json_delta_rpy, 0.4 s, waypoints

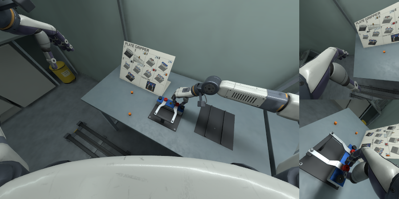R 468 -174 101, 0 0 -100, 41 91 0, 21, tips 15 28 124, 24 64 127, 5 64 126, -10 43 55, -22 42 51. L 472 337 413, 0 0 -100, -100 0 0, 96, tips 15 12 123, 21 -106 124, 4 -106 125, -13 -107 122, -28 -104 102. Camera 123 1 628, 58 1 -82, 1 -100 0

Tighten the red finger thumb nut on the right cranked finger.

{"right": {"position": {"x": 0.3, "y": 1.1, "z": -6.5}, "rotation": {"roll": 0.2, "pitch": -0.2, "yaw": 25.7}, "grip": 0.34, "thumb": {"thumb_x": 0.1, "thumb_y": -5.1, "thumb_z": 0.0}, "index": {"index_x": -0.7, "index_y": 6.8, "index_z": -0.9}, "middle": {"middle_x": 1.0, "middle_y": 6.2, "middle_z": -0.3}, "ring": {"ring_x": 0.0, "ring_y": -4.3, "ring_z": 6.4}, "little": {"little_x": -0.1, "little_y": -2.2, "little_z": 4.2}}, "left": {"position": {"x": -0.3, "y": 0.0, "z": 0.0}}}
